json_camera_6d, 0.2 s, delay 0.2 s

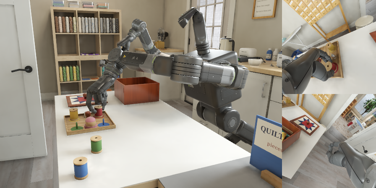R -106 -230 1403, -1 97 26, -93 9 -35, 0, tips 33 78 94, 29 110 121, 6 40 64, -10 37 59, -22 38 55. L -176 59 910, 0 97 25, 73 -18 66, 25, tips 15 -25 124, 23 -65 125, 6 -66 125, -10 -43 56, -22 -42 51. Base. Camera 328, 0 -97 -25
{"right": {"position": [-0.106, -0.230, 1.403], "rotation": [0.359, 0.244, -0.901, -0.933, 0.086, -0.348], "gripper": 0.000, "thumb": [0.033, 0.078, 0.094], "index": [0.029, 0.110, 0.121], "middle": [0.006, 0.040, 0.064], "ring": [-0.010, 0.037, 0.059], "little": [-0.022, 0.038, 0.055]}, "left": {"position": [-0.176, 0.059, 0.910], "rotation": [-0.685, -0.182, 0.705, 0.729, -0.175, 0.662], "gripper": 0.025, "thumb": [0.015, -0.025, 0.124], "index": [0.023, -0.065, 0.125], "middle": [0.006, -0.066, 0.125], "ring": [-0.010, -0.043, 0.056], "little": [-0.022, -0.042, 0.051]}, "base": [0.000, 0.000, 0.000]}

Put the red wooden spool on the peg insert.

{"right": {"position": [-0.107, -0.230, 1.403], "rotation": [0.359, 0.245, -0.901, -0.933, 0.086, -0.348], "gripper": 0.000, "thumb": [0.033, 0.078, 0.095], "index": [0.029, 0.110, 0.122], "middle": [0.006, 0.040, 0.064], "ring": [-0.010, 0.037, 0.059], "little": [-0.022, 0.038, 0.055]}, "left": {"position": [-0.176, 0.059, 0.910], "rotation": [-0.684, -0.181, 0.706, 0.729, -0.178, 0.661], "gripper": 0.028, "thumb": [0.015, -0.023, 0.124], "index": [0.023, -0.066, 0.125], "middle": [0.006, -0.068, 0.125], "ring": [-0.010, -0.044, 0.056], "little": [-0.021, -0.041, 0.052]}, "base": [0.000, 0.000, 0.000]}
